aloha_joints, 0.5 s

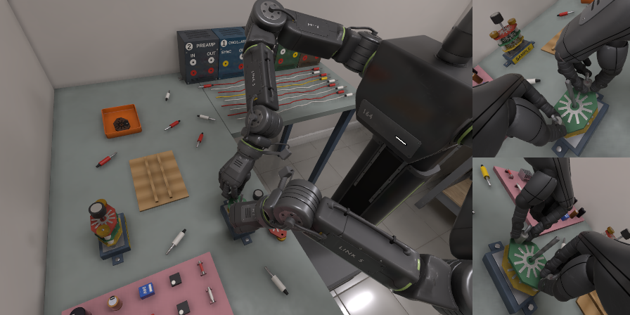R joints 104 27 -121 104 57 -42 73, 546 -30 89, 0 4 -100, 91 42 2, 4, tips 13 30 104, 18 43 105, 4 49 105, -11 41 102, -24 42 92. L joints 66 32 -69 92 69 -65 37, 552 36 90, -27 -24 -93, -89 42 15, 3, tips 13 -26 105, 14 -46 106, 6 -38 55, -8 -35 50, -18 -34 45. Torso joints 696. Base. Camera 738 275 619, -34 -59 -73, -91 41 9
[1.152, 0.561, -1.197, 1.612, 1.208, -1.136, 0.654, 0.04, 0.013, -0.026, 0.105, 0.014, -0.046, 0.106, 0.006, -0.038, 0.055, -0.008, -0.035, 0.050, -0.018, -0.034, 0.045, 1.817, 0.480, -2.111, 1.817, 0.992, -0.728, 1.265, 0.05, 0.013, 0.030, 0.104, 0.018, 0.043, 0.105, 0.004, 0.049, 0.105, -0.011, 0.041, 0.102, -0.024, 0.042, 0.092, 0.696, 0.000, 0.000, 0.000]

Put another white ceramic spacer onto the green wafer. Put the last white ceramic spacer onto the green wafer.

[1.155, 0.562, -1.196, 1.614, 1.208, -1.140, 0.656, 0.06, 0.013, -0.023, 0.105, 0.013, -0.048, 0.106, 0.006, -0.038, 0.055, -0.008, -0.035, 0.050, -0.018, -0.034, 0.045, 1.820, 0.480, -2.110, 1.819, 0.997, -0.730, 1.264, 0.11, 0.013, 0.027, 0.105, 0.018, 0.046, 0.105, 0.003, 0.051, 0.105, -0.011, 0.044, 0.102, -0.024, 0.046, 0.092, 0.696, 0.000, 0.000, 0.000]
